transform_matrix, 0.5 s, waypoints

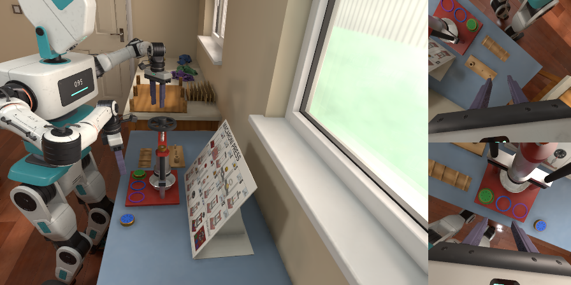R 319 -49 123, 10 5 -99, 56 -83 1, 68. L 340 310 268, 0 0 -100, -92 39 0, 44. Base. Camera 798 -891 786, -11 86 -49, 98 18 9
right matrix: 0.821 0.562 0.102 0.319 0.559 -0.827 0.055 -0.049 0.116 0.012 -0.993 0.123; gripper: 0.068
left matrix: -0.393 -0.919 0.000 0.340 -0.919 0.393 -0.001 0.310 0.001 0.000 -1.000 0.268; gripper: 0.044
base: 0.000 0.000 0.000

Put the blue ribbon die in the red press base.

right matrix: 0.074 0.997 -0.005 0.358 0.983 -0.074 -0.166 -0.165 -0.166 0.008 -0.986 0.074; gripper: 0.070
left matrix: -0.394 -0.919 0.000 0.340 -0.919 0.394 0.002 0.310 -0.002 0.001 -1.000 0.267
